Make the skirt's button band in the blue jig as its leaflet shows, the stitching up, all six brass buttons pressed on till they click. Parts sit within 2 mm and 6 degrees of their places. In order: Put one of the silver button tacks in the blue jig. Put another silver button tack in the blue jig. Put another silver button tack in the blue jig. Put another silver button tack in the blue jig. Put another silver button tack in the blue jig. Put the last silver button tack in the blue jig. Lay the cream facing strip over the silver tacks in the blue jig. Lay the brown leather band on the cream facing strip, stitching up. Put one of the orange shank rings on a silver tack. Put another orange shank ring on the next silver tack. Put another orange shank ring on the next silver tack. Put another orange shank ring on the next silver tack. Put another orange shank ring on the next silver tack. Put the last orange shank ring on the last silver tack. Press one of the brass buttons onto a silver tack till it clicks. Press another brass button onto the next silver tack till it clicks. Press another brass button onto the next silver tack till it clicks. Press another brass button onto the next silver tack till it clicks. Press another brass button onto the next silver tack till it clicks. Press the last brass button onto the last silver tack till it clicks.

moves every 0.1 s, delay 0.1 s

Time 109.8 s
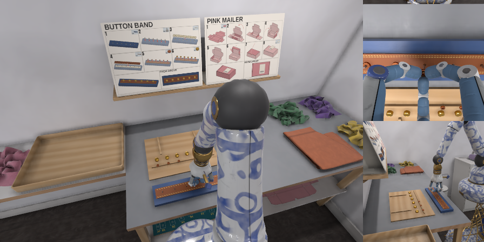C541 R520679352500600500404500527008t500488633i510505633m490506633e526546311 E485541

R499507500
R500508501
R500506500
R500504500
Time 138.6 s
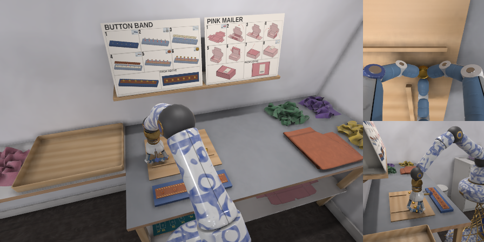C541 R467688388500600500404500527015t500484632i513508632m487507632e497575332 E485541

R500494500
R501485494i497497498
R504474485
R508474471
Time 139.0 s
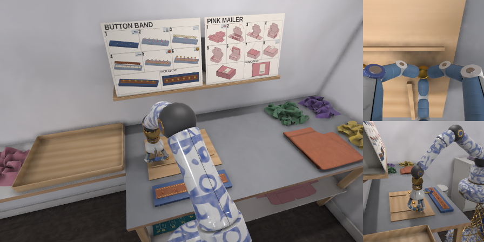C541 R468684386500600500404500527015t500484632i513508633m487507632e498573331 E485541

R511485457
R513494447i496497498m503499499
R514498443t500503498i495496497
R514499444m503498498
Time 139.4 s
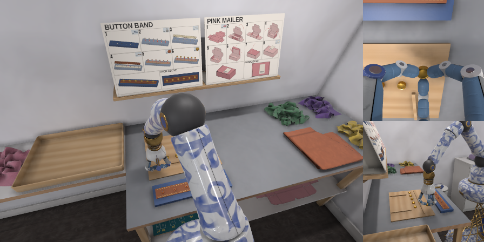C541 R472679368500600501404499527015t500484632i513508633m487507632e501559320 E485541

R514500447
R512500454
R509499464
R505499478
